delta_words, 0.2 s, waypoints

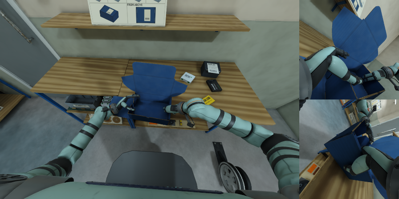R 117 554 286, 7 94 34, -98 -1 21, 4, tips 12 33 102, 17 49 104, 4 50 104. L -84 495 314, 98 -3 -21, -21 8 -97, 80, tips 13 4 104, 18 -87 105, 3 -89 105. Base. Head 3 49. Camera 1364, -1 83 56, 100 1 0

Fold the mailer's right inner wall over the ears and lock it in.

R down 13 tipaway 0 close 4t502513495i500493498m500495499 L left 1 down 3 near 1 tipnear 1 open 1t497501499i500499500m497500500 B500500500
